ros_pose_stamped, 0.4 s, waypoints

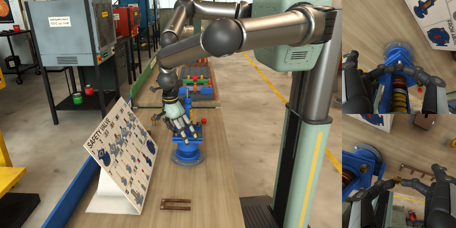R 499 -72 959, -10 -3 -99, 26 -97 1, 10, tips 0 -17 129, 23 78 145, 0 11 131, -23 84 143. L 508 112 930, -11 -8 -99, 58 -82 0, 12, tips 0 17 129, 23 -90 138, 0 -13 131, -23 -90 138. Base. Camera 586 1058 1434, -6 -91 -40, -100 8 -4
right_pose: {position: {x: 0.4994, y: -0.0725, z: 0.9588}, orientation: {x: 0.990, y: 0.132, z: -0.050, w: 0.010}}
right_gripper: {position: 0.0105}
right_thumb: {thumb_x: 0.0000, thumb_y: -0.0174, thumb_z: 0.1293}
right_index: {index_x: 0.0230, index_y: 0.0777, index_z: 0.1449}
right_middle: {middle_x: 0.0000, middle_y: 0.0108, middle_z: 0.1310}
right_ring: {ring_x: -0.0230, ring_y: 0.0840, ring_z: 0.1431}
left_pose: {position: {x: 0.5079, y: 0.1122, z: 0.9300}, orientation: {x: 0.951, y: 0.301, z: -0.067, w: 0.022}}
left_gripper: {position: 0.0121}
left_thumb: {thumb_x: 0.0000, thumb_y: 0.0172, thumb_z: 0.1294}
left_index: {index_x: 0.0230, index_y: -0.0903, index_z: 0.1383}
left_middle: {middle_x: 0.0000, middle_y: -0.0127, middle_z: 0.1310}
left_ring: {ring_x: -0.0230, ring_y: -0.0905, ring_z: 0.1384}
base: {forward: 0.0000, left: 0.0000, turn_left: 0.000}

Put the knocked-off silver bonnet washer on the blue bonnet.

right_pose: {position: {x: 0.4994, y: -0.0724, z: 0.9589}, orientation: {x: 0.990, y: 0.132, z: -0.050, w: 0.010}}
right_gripper: {position: 0.0000}
right_thumb: {thumb_x: 0.0000, thumb_y: -0.0084, thumb_z: 0.1243}
right_index: {index_x: 0.0230, index_y: 0.0775, index_z: 0.1449}
right_middle: {middle_x: 0.0000, middle_y: -0.0012, middle_z: 0.1250}
right_ring: {ring_x: -0.0230, ring_y: 0.0883, ring_z: 0.1402}
left_pose: {position: {x: 0.5079, y: 0.1123, z: 0.9190}, orientation: {x: 0.951, y: 0.301, z: -0.067, w: 0.022}}
left_gripper: {position: 0.0000}
left_thumb: {thumb_x: 0.0000, thumb_y: 0.0141, thumb_z: 0.1278}
left_middle: {middle_x: 0.0000, middle_y: -0.0087, middle_z: 0.1290}
left_ring: {ring_x: -0.0230, ring_y: -0.0905, ring_z: 0.1387}
base: {forward: 0.0000, left: -0.0001, turn_left: 0.000}
